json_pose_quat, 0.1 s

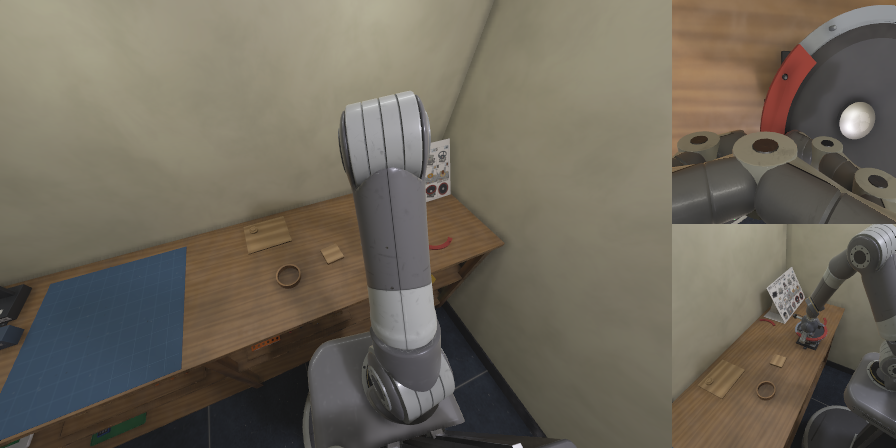R 501 -146 123, 15 -17 -97, 13 -97 19, 21, tips 0 -36 167, 30 -52 60, 0 9 177, -30 -54 58. Base. Camera 17 141 864, 64 -13 -75, -20 -98 0
{"arm": {"position": [0.501, -0.146, 0.123], "rotation": [0.091, 0.991, 0.072, 0.069], "gripper": 0.021, "thumb": [0.000, -0.036, 0.167], "index": [0.030, -0.052, 0.060], "middle": [0.000, 0.009, 0.177], "ring": [-0.030, -0.054, 0.058]}, "base": [0.000, 0.000, 0.000]}

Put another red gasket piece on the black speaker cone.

{"arm": {"position": [0.501, -0.146, 0.124], "thumb": [0.000, -0.038, 0.169], "index": [0.030, -0.052, 0.058], "middle": [0.000, 0.007, 0.176], "ring": [-0.030, -0.053, 0.055]}}
